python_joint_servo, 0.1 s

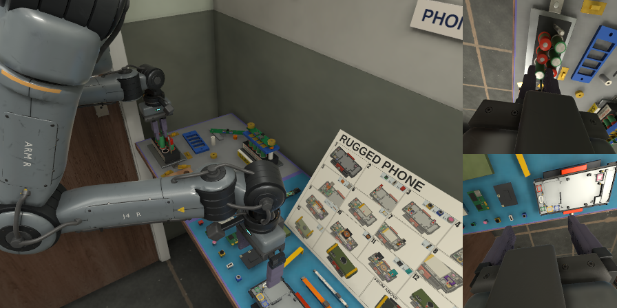R joints -29 -9 17 124 7 -94 -27, 240 -330 926, 0 0 -100, 0 -100 0, 94. L joints -31 -2 3 120 12 -89 74, 252 276 897, 0 0 -100, 100 0 0, 17. Torso joints 606. Base. Camera 0 -640 1497, 40 69 -60, 86 -51 -2
right.servo_j([-0.511, -0.164, 0.300, 2.171, 0.123, -1.637, -0.464])
right.gripper.move(0.094)
left.servo_j([-0.534, -0.037, 0.057, 2.092, 0.211, -1.556, 1.290])
left.gripper.move(0.017)
torso.move(0.606)
base.move(0.000, 0.000, 0.000)

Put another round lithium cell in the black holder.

left.servo_j([-0.532, -0.042, 0.059, 2.077, 0.211, -1.542, 1.286])
left.gripper.move(0.027)
